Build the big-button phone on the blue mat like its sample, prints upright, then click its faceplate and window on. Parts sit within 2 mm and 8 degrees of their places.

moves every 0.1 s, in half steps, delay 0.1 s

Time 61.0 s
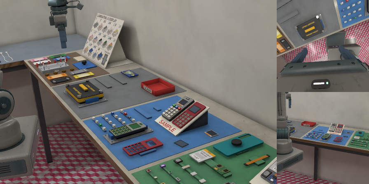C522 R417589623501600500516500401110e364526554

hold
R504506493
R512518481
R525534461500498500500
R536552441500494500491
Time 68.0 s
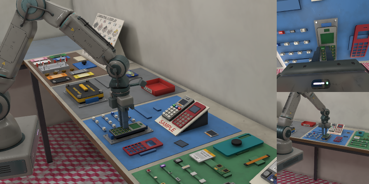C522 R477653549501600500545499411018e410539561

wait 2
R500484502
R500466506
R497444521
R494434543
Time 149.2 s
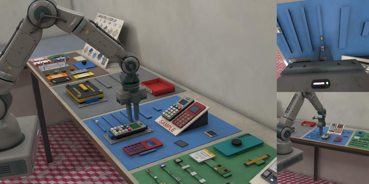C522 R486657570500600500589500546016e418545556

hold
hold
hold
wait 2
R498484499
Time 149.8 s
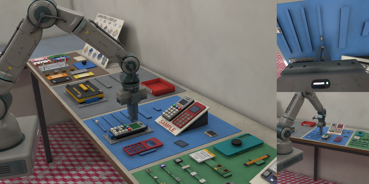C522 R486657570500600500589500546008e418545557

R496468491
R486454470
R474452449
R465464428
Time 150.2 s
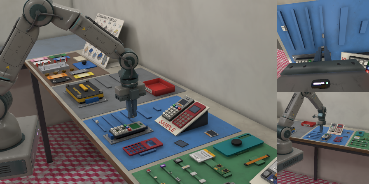C522 R484651567500600499589500546008e414542555

R460484417
R461498419
R465506428
R473514445
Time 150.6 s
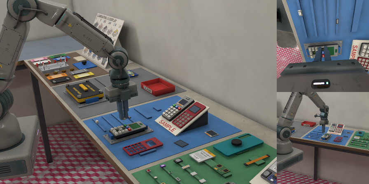C522 R476646551500600500589500546008e405536548

R479520460
R488520478
R496518491
R500510498
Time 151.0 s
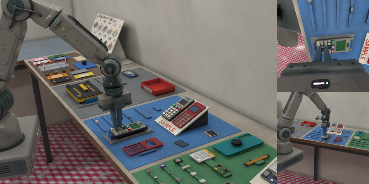C522 R471650542500600500589500546008e404536545

hold
hold
R500500500
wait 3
R501500498
R501502498
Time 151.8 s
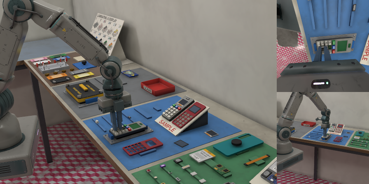C522 R471651541500600499589500546008e405536545

hold
hold
hold
R500500500500500500505
hold
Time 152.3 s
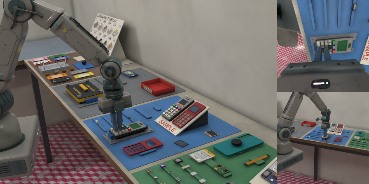C522 R472652541500600499589500546008e405536545

hold
hold
hold
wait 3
R492494510
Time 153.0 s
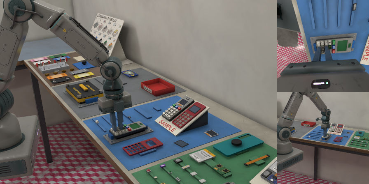C522 R472652541500600499589500546013e405536545

R482488525
R465486548
R453490566
R443496577
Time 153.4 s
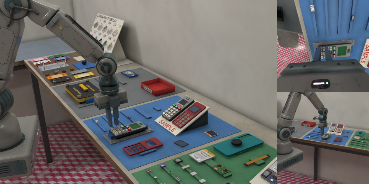C522 R465649551500600499589500545013e399533548

R442500579500500500503
R447502574
R453506566
R463512551
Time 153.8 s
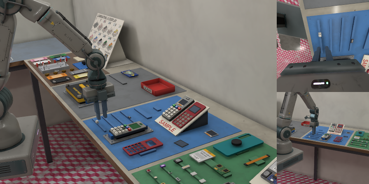C522 R454650565501600499589500546016e393531552

R472518536500502502500
R483518523
R492516510
R497510503
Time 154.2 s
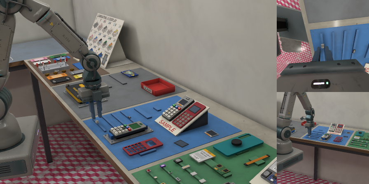C522 R449654572500600499589500545016e392531555

hold
hold
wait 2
R502508500500498500500
R502514500
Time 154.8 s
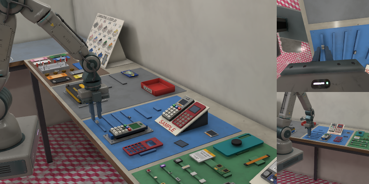C522 R449654572500600499589500545016e393531555

R500514500
R500508500
R500504500
hold
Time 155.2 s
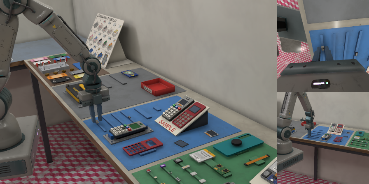C522 R449657572500600499589500545016e395532555

R500500500500500500492
hold
hold
hold
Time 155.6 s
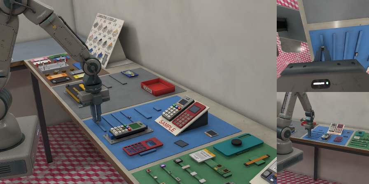C522 R449657572500600499589500545008e395532555

R501482498
R510464489
R529452470
R553452447
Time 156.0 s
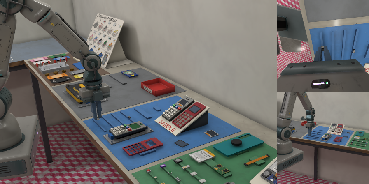C522 R451652571500600499589500546008e392531555

R569468431
R576488425
R576502425e552520485
R567508431
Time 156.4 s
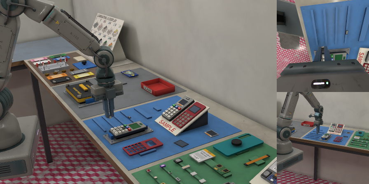C522 R466646556500600500589501545008e396532550

R554514447
R541520459
R525522475
R510518489
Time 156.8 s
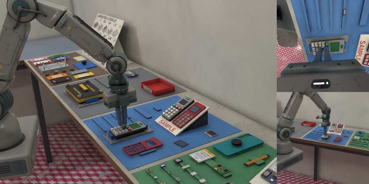C522 R477649545499600500589501545008e407537547

R501510498
hold
R500500502
hold
hold
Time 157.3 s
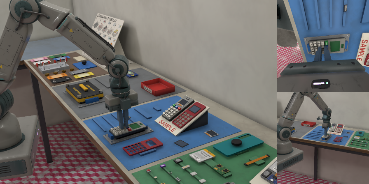C522 R477651544500600499589501545008e409538546

hold
hold
hold
R500502500
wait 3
R500500500500500500504
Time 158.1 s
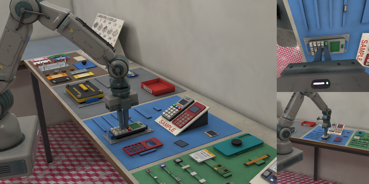C522 R477652544500600499589500545008e409538546

hold
hold
hold
hold
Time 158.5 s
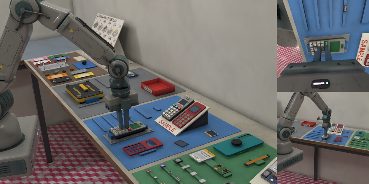C522 R477652544500600499589501545012e409538546

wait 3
R500498500
R500496502
R500492508500506500500
R502492514500512500500
R503494518500520500500
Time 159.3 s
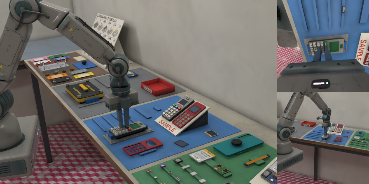C522 R477650546500600499591500541012e409538547

R502496522500526500500
R503496528500530500500
R504496532500534500503
R505498536500534500500
